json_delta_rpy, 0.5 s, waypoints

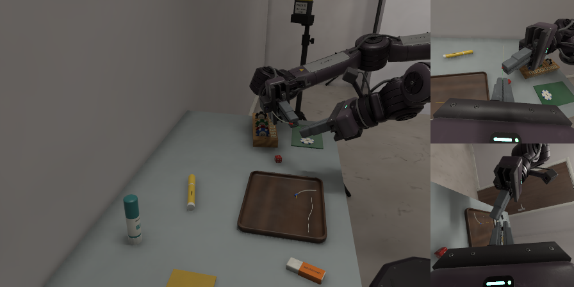R 583 140 134, -43 89 -17, 11 23 97, 4. L 550 161 118, 81 -26 -53, -27 -96 7, 1. Camera 591 947 462, 19 -87 -44, -98 -22 0

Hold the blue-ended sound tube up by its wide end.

{"right": {"position": {"x": 0.0, "y": 0.0, "z": -0.2}, "grip": 0.05}, "left": {"position": {"x": 3.8, "y": 0.5, "z": 7.0}, "rotation": {"roll": -0.7, "pitch": 19.9, "yaw": -2.3}, "grip": 0.04}}
